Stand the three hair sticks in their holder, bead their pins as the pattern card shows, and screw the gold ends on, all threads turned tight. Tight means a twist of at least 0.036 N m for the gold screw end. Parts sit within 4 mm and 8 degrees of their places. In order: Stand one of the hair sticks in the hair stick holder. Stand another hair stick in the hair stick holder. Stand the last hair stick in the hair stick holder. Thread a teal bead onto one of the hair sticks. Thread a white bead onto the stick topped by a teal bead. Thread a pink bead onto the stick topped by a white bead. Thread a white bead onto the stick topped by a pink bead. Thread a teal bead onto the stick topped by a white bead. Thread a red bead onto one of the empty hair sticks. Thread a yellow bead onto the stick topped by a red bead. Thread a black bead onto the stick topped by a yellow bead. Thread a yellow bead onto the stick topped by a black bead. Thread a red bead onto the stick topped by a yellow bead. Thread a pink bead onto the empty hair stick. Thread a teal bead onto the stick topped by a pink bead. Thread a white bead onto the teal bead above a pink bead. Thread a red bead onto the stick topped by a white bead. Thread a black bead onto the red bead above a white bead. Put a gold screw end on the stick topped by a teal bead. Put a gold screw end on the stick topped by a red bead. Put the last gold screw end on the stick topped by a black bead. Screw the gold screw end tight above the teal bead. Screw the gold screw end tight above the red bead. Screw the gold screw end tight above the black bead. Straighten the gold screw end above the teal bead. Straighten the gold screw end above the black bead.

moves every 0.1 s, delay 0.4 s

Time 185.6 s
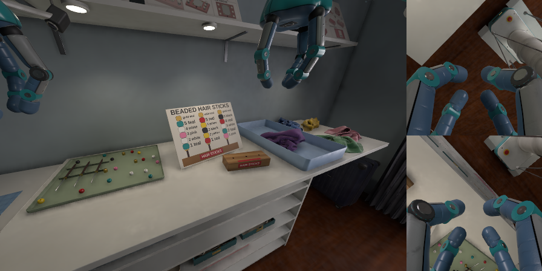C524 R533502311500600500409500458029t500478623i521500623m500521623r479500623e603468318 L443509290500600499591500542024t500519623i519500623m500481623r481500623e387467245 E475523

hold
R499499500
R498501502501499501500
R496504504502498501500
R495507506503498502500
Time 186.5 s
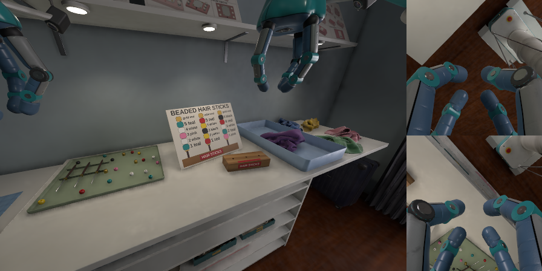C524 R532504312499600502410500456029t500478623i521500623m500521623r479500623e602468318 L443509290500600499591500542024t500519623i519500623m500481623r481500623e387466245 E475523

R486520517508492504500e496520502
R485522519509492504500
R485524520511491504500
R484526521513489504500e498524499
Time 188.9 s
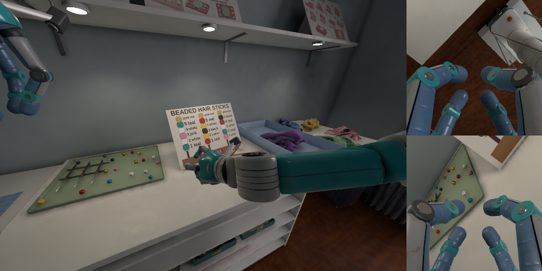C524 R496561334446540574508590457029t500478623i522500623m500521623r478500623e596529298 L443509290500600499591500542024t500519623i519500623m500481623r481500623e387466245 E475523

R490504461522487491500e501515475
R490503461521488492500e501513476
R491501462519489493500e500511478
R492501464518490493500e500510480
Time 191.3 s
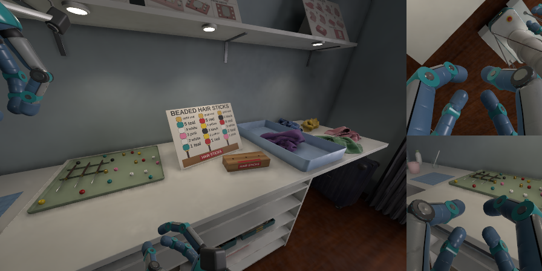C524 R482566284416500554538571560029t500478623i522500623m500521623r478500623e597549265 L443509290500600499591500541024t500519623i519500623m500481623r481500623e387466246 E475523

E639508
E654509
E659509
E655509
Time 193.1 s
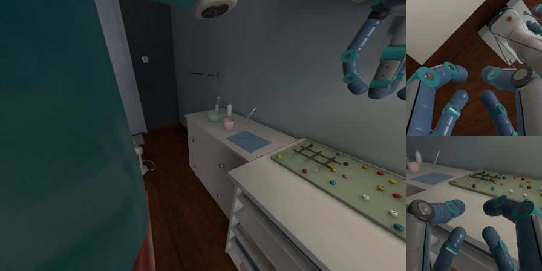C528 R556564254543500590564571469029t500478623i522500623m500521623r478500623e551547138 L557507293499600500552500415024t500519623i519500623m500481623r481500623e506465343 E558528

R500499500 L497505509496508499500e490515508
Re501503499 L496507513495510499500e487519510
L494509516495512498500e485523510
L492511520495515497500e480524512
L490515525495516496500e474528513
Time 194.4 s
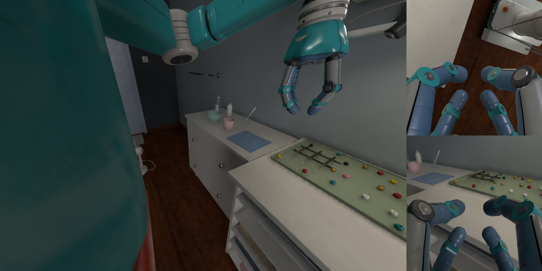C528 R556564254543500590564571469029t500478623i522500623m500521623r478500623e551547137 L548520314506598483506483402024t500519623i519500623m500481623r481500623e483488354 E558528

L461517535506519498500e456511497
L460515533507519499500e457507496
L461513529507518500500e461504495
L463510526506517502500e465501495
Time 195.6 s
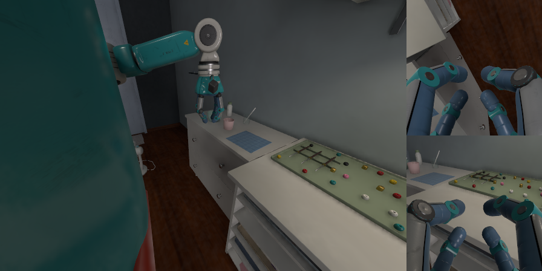C528 R556564254543500590564571469029t500478623i522500623m500521623r478500623e551547138 L505540354502600497434499425024t500519623i519500623m500481623r481500623e433501352 E558528

hold
hold
hold
hold
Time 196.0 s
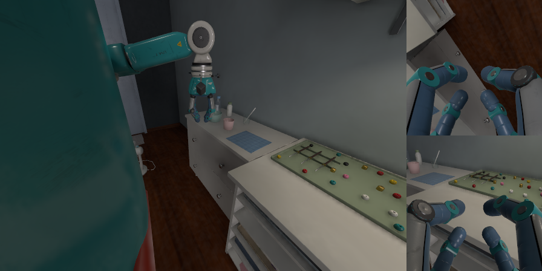C528 R556564254543500590564571469029t500478623i522500623m500521623r478500623e551547138 L501540357500600500428500430024t500519623i519500623m500481623r481500623e430500351 E558528

B500500496
B501500489
B502500481
B503500473
R500499499 L500499499 B504499467
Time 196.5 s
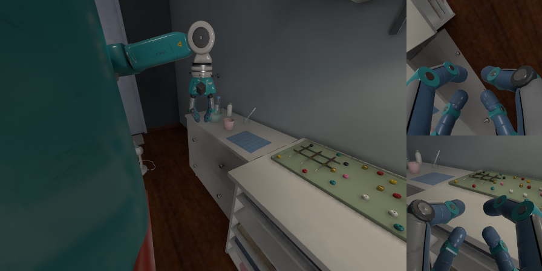C528 R556564254543500590564571469029t500478623i522500623m500521623r478500623e551547138 L501540357500600500429500430024t500519623i519500623m500481623r481500623e430500351 E558528

B504498461
B504498456
L500499500 B505497450
B506496445
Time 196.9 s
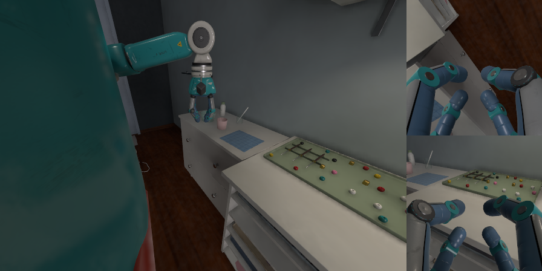C528 R556564254543500590564571469029t500478623i522500623m500521623r478500623e552547138 L501540357500600500429500430024t500519623i519500623m500481623r481500623e428500350 E558528

B507495441
R500499499 B507494437
B508493434
B509491432
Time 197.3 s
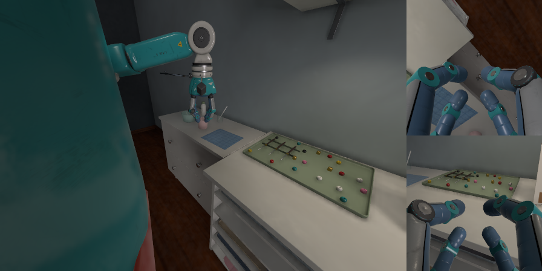C528 R556564254543500590564570469029t500478623i522500623m500521623r478500623e553547139 L501541357500600500429500430024t500519623i519500623m500481623r481500623e427500350 E558528

B509490429
L501498500 B509488426
B510487426
R500499500 L500499499 B511485425
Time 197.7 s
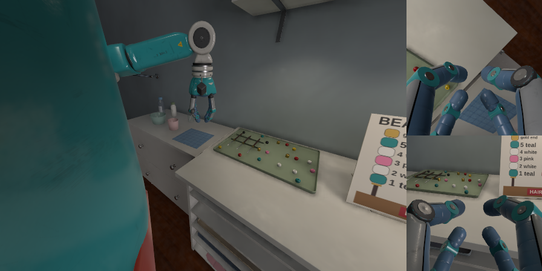C528 R556564253543500590564571469029t500478623i522500623m500521623r478500623e553547139 L501541357500600500429500430024t500519623i519500623m500481623r481500623e427500349 E558528

B512483425
B512482423
B512481428
B512479433
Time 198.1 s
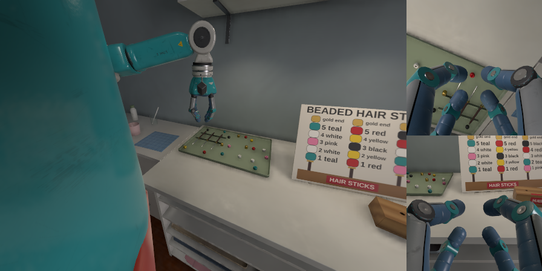C528 R556564253543500590564571469029t500478623i522500623m500521623r478500623e553547139 L501540357500600500429500430024t500519623i519500623m500481623r481500623e426500349 E558528

B512477436
B511476437
B510474438
B509472440
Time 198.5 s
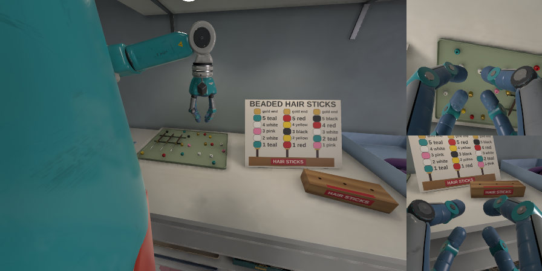C528 R556564253543500590564571469029t500478623i522500623m500521623r478500623e553547139 L501540357500600500429500430024t500519623i519500623m500481623r481500623e426500349 E558528

B508470445
B508469448
B507467453
B506466457
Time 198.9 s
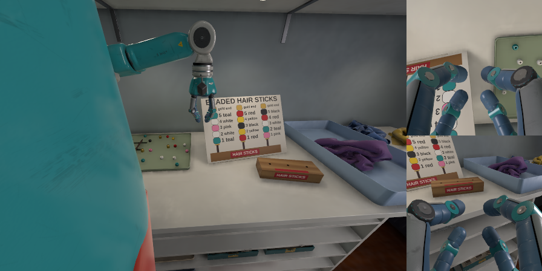C528 R556564253543500590564571469029t500478623i522500623m500521623r478500623e553547138 L501541357500600500429500430024t500519623i519500623m500481623r481500623e426500349 E558528

B505464462
B504463469
L499499500 B502462474
B501461480
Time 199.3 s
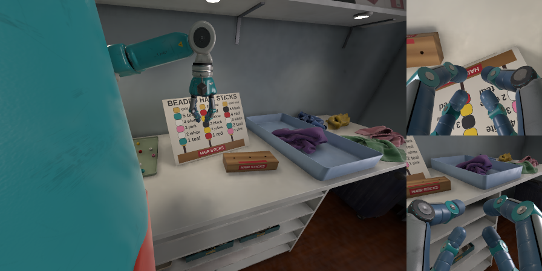C528 R556564253543500590564571469029t500478623i522500623m500521623r478500623e553547138 L501541357500600500429500430024t500519623i519500623m500481623r481500623e427500349 E558528

B501459485
B500459491
L500499500 B498458499
B497458500
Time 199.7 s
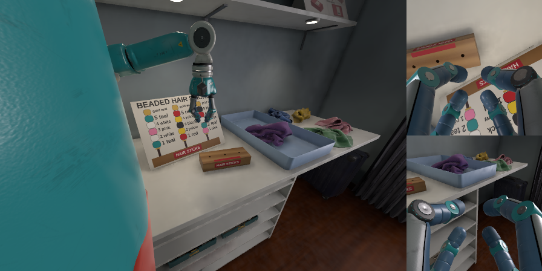C528 R556564253543500590564571469029t500478623i522500623m500521623r478500623e552547138 L501541357500600500429500430024t500519623i519500623m500481623r481500623e428500350 E558528

L497498499500500500500
hold
L500499500
hold
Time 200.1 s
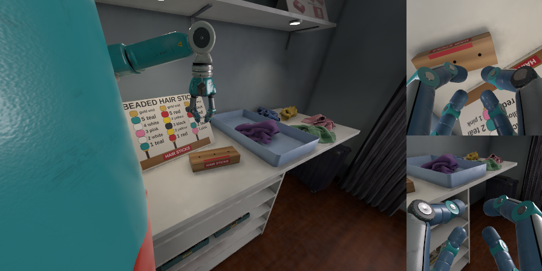C528 R556564253543500590564571469029t500478623i522500623m500521623r478500623e551546137 L501541357500600500429500430024t500519623i519500623m500481623r481500623e430500351 E558528

hold
hold
B500500500
B497500500
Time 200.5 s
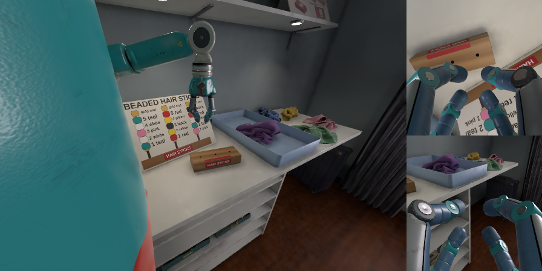C528 R556564253543500590564571469029t500478623i522500623m500521623r478500623e551546137 L501540357500600500429500430024t500519623i519500623m500481623r481500623e430500351 E558528

B489500497
B480500494
B473500492
B466501491
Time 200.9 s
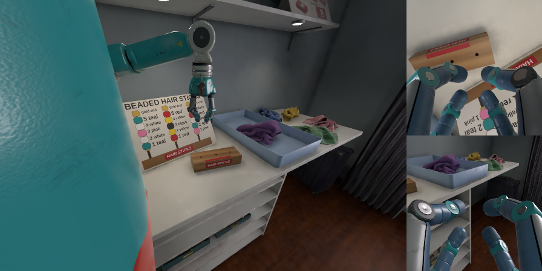C528 R556564254543500590564571469029t500478623i522500623m500521623r478500623e550547137 L501540357500600500429500430024t500519623i519500623m500481623r481500623e431500351 E558528

B459501489
B453502488
B448502487
B442502488
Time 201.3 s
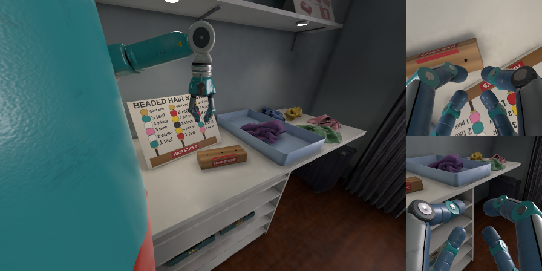C528 R556564253543500590564571469029t500478623i522500623m500521623r478500623e553547138 L501540357500600500429500430024t500519623i519500623m500481623r481500623e432500352 E558528

B437502488
B434502488
B430502489
B428502489
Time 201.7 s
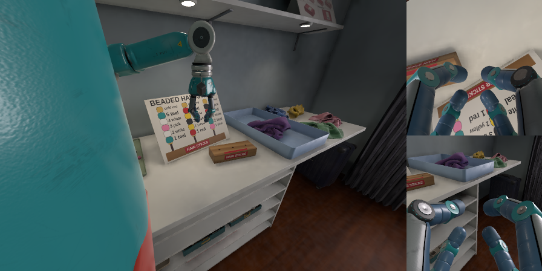C528 R556564253543500590564571469029t500478623i522500623m500521623r478500623e554546139 L501541356500600500429500430024t500519623i519500623m500481623r481500623e432500352 E558528

B428502490
B429502491
B429502492
B430501493
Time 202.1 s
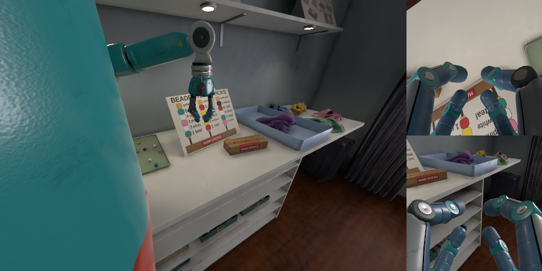C528 R556564253543500590564571469029t500478623i522500623m500521623r478500623e554546139 L501540356500600500429500430024t500519623i519500623m500481623r481500623e433500353 E558528

B434501494
B437501493
B442501494
B447501495
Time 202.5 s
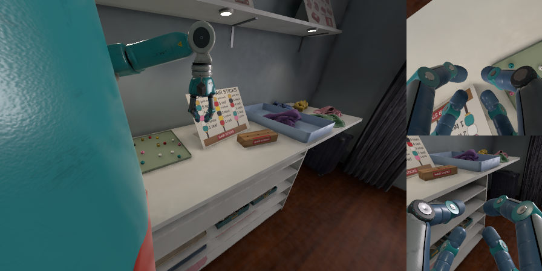C528 R556564253543500590564571469029t500478623i522500623m500521623r478500623e554546139 L501541357500600500429500430024t500519623i519500623m500481623r481500623e432500353 E558528

B454501496
B459501497
B466501498
B474501498
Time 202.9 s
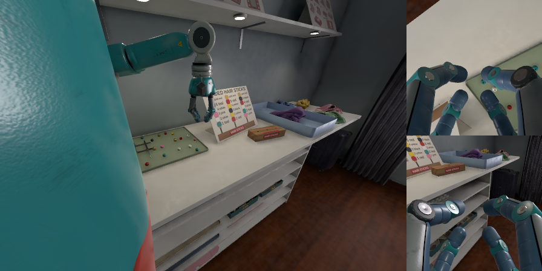C528 R556564253543500590564571469029t500478623i522500623m500521623r478500623e554547139 L501540357500600500429500430024t500519623i519500623m500481623r481500623e432500353 E558528

B482501499
B491501501
hold
hold
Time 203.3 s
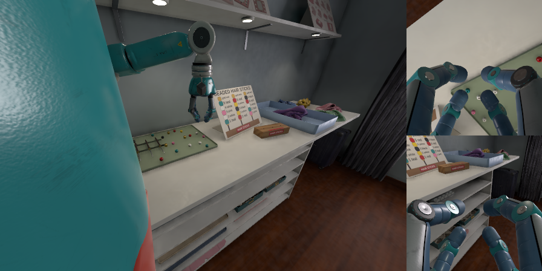C528 R556564254543500590564570469029t500478623i522500623m500521623r478500623e553547138 L501540357500600500429500430024t500519623i519500623m500481623r481500623e432500352 E558528

hold
hold
L491486506500497500500e491480503 B500500500
L483472513500493500500e482456505
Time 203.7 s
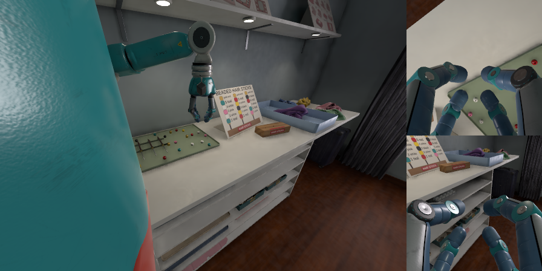C528 R556564253543500590564571469029t500478623i522500623m500521623r478500623e551546137 L501540357500600500429500430024t500519623i519500623m500481623r481500623e430500351 E558528

L476463517500490500500e475450501
L473463520500489500500e476458496
L468474525500488500500e475473491
L463488528500487500500e473487487
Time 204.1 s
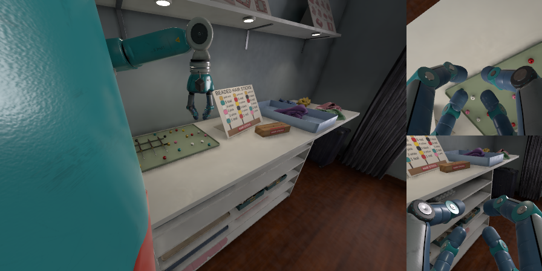C528 R556564253543500590564571469029t500478623i522500623m500521623r478500623e551546137 L498537358500600500431500428024t500519623i519500623m500481623r481500623e428497352 E558528

L461503529500487500500e475501486
L462513529500488500500e480511487
L462519530500489500500
L462520530500489500500
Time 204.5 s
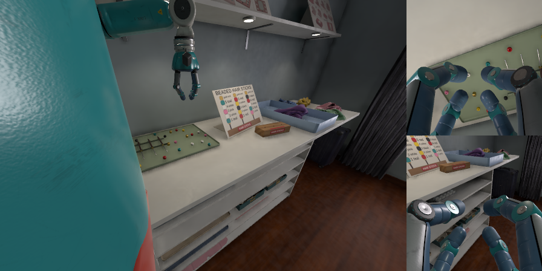C528 R556564253543500590564571469029t500478623i522500623m500521623r478500623e551546137 L486524368500600500444500417024t500519623i519500623m500481623r481500623e418479350 E558528

L462520529500489501500
L463518528501489501500
L467517526501490500500
L471515522500491500500
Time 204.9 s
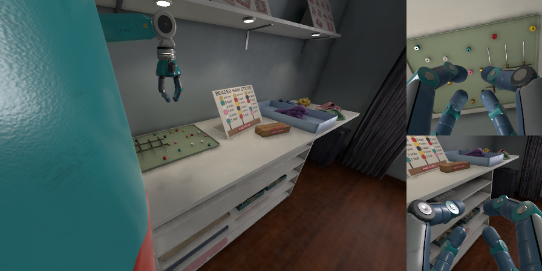C528 R556564253543500590564570469029t500478623i522500623m500521623r478500623e551546137 L469531381501600500460500408024t500519623i519500623m500481623r481500623e409483344 E558528

L482508513
L494502504
hold
hold
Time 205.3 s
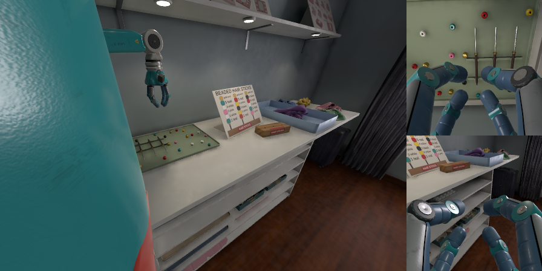C528 R556564253543500590564571469029t500478623i522500623m500521623r478500623e551547137 L454539393501600500475500403024t500519623i519500623m500481623r481500623e405486341 E558528

hold
hold
L501499500
hold
